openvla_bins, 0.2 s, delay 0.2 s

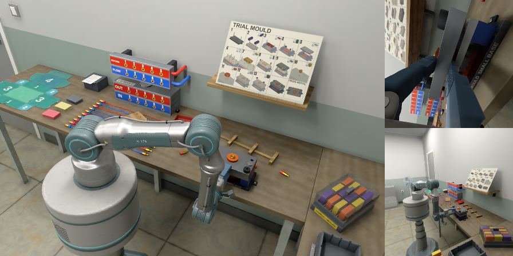R 155 197 1380, 44 -52 73, -4 80 60, 27. Camera 1059, 2 -80 -60

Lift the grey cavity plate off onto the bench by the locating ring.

131 114 114 131 129 126 0
